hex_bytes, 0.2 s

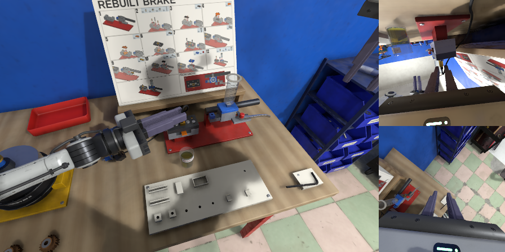R 344 198 306, 18 97 19, 71 0 -70, 30. L -27 355 365, 87 -1 50, -50 0 87, 17. Base. Head 0 48. Camera 481, 0 74 67, 100 0 0

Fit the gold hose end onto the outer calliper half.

800800800800800800C33800800800800800800DAF800800800800800
